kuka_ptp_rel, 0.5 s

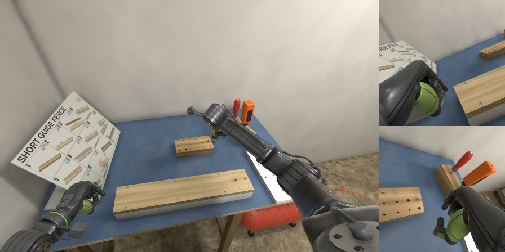R joints 39 41 -30 89 16 -96 72, 549 -408 919, 1 0 -100, 54 -84 0, 9, tips 17 30 106, 18 64 108, 6 44 74, -10 41 66, -21 39 60. L joints 14 30 -30 110 31 -38 23, 507 73 908, 30 -47 -83, -85 26 -46, 0, tips 21 -44 80, 17 -48 124, 6 -44 75, -10 -40 66, -22 -38 59. Torso joints 468. Base. Camera 99 -40 1449, 69 -35 -63, -45 -89 0

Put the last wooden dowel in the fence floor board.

R: PTP_REL {A1 8.49, A2 -10.26, A3 -3.13, A4 -26.32, A5 -5.42, A6 12.85, A7 -1.36}
R: GRIP(8.3)
L: PTP_REL {A1 -0.16, A2 0.02, A3 0.07, A4 0.26, A5 -0.15, A6 -0.06, A7 0.08}
